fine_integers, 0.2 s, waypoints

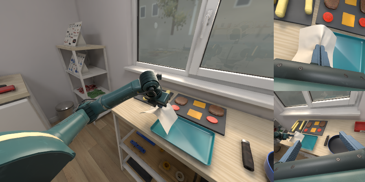R 302 -305 1285, 85 27 -46, 27 -96 -5, 110. L 529 143 989, 55 -12 -83, -19 -98 2, 1. Base. Head 30 29. Camera 108 45 1301, 76 43 -48, 49 -87 0
30170,-30519,128479,-25140,-3117,-15180,11000,52902,14291,98904,29199,-2724,8979,142,0,0,0,5154,5009

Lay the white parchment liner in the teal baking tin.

30177,-30533,128467,-25130,-3121,-15179,11000,52176,4269,98644,29231,-2863,9051,0,9,-22,2,5051,5009
